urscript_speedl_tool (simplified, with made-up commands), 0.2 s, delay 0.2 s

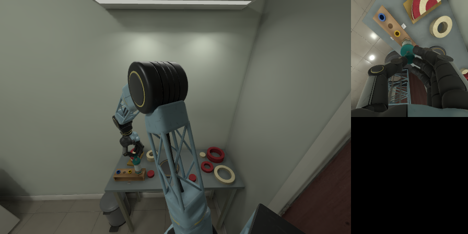R -285 605 594, 6 100 6, 69 -8 72, 12, tips 0 -17 174, 30 16 178, 0 19 178, -30 16 178. Camera 1723, 0 48 88, 100 0 0

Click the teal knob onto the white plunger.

speedl(in_tool([0.000, 0.004, -0.036, 0.00, 0.00, 0.00]), a=5)
rq_move(231)
set_thumb([0.000, -0.017, 0.005])
set_index([0.000, 0.006, 0.000])
set_middle([0.000, 0.007, 0.000])
set_ring([0.000, 0.009, 0.000])
